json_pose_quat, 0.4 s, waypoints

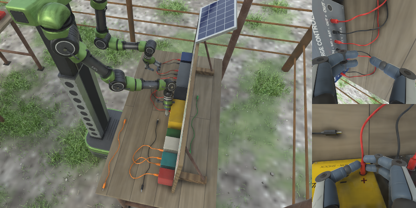R 551 -63 901, 2 9 -100, -8 99 9, 6, tips 0 -15 128, 12 7 130, -12 9 131. L 396 233 972, 44 2 -90, -90 0 -44, 24, tips 0 21 130, 12 -20 130, -12 -20 131. Base. Camera 648 -910 2248, -12 55 -83, 98 22 0
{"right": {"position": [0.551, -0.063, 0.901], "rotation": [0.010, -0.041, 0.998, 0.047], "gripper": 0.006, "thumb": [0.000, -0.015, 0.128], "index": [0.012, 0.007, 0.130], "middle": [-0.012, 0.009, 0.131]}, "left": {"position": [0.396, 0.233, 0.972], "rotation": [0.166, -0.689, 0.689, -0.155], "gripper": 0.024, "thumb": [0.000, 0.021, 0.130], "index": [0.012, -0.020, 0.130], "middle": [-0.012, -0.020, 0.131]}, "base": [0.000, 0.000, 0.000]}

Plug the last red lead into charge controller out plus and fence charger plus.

{"right": {"position": [0.549, -0.061, 0.904], "rotation": [0.006, -0.042, 0.998, 0.046], "gripper": 0.027, "thumb": [0.000, -0.024, 0.130], "index": [0.012, 0.021, 0.130], "middle": [-0.012, 0.021, 0.130]}, "left": {"position": [0.403, 0.209, 0.969], "rotation": [0.150, -0.689, 0.691, -0.157], "index": [0.012, -0.021, 0.130]}, "base": [0.001, 0.000, 0.000]}
